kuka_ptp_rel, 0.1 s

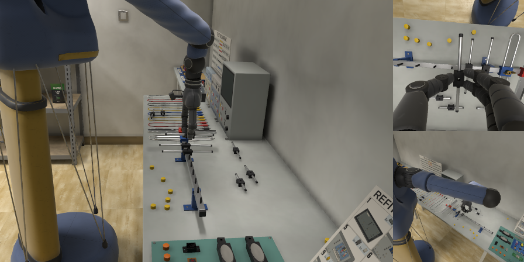R joints 80 113 -109 127 -65 -13 44, 249 -680 182, -1 1 -100, 56 83 0, 18, tips 0 -20 176, 15 20 178, -15 21 178. Torso joints 901. Base. Camera -589 -1599 676, 64 67 -37, 74 -67 6

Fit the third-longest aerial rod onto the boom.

PTP_REL {A1 -0.32, A2 -0.45, A3 -1.82, A4 -1.23, A5 2.22, A6 -0.40, A7 -1.25}
GRIP(3.1)
SET_torso({t1 -1.0})
